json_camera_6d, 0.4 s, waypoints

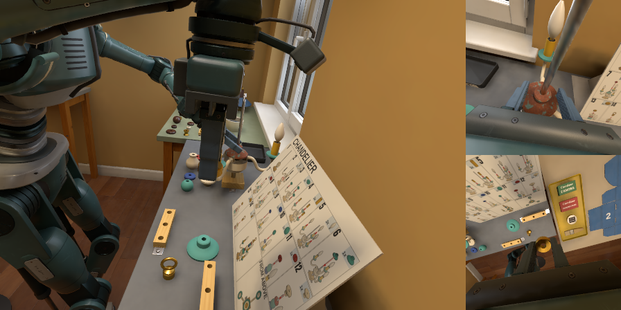R -27 9 302, -13 90 42, -6 42 -91, 29. L 17 -33 860, 76 59 29, 1 43 -90, 56. Base. Camera 483, 12 -90 -42
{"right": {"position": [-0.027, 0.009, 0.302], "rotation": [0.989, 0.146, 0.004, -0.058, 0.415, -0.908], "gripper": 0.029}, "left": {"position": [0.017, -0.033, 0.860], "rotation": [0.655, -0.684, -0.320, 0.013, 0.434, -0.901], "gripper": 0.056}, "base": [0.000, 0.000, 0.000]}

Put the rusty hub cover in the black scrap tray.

{"right": {"position": [-0.027, 0.008, 0.302], "rotation": [0.989, 0.146, 0.004, -0.058, 0.415, -0.908], "gripper": 0.000}, "left": {"position": [0.017, -0.033, 0.860], "rotation": [0.655, -0.684, -0.320, 0.013, 0.434, -0.901], "gripper": 0.014}, "base": [0.000, 0.000, 0.000]}
